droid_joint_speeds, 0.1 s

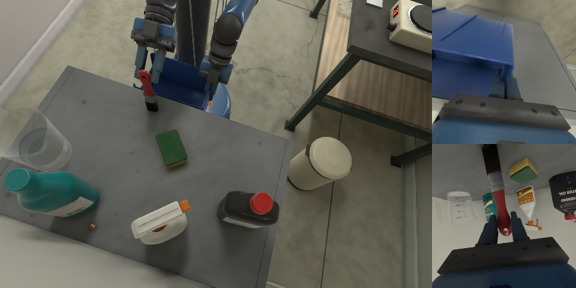R joints -42 -1 123 -42 -73 41, 516 -18 1061, 88 -7 -46, 8 100 2, 30. L joints -13 -17 119 1 -79 3, 409 138 862, 39 -10 -92, 17 98 -3, 7. Torso joints 731. Camera 871 139 1564, -38 6 -92, -12 99 12

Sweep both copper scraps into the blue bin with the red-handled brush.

[-0.44, -0.29, 0.32, -0.29, -0.28, 0.25, 1.00, -0.01, 0.00, 0.00, 0.00, 0.00, 0.01, 1.00, 0.000]
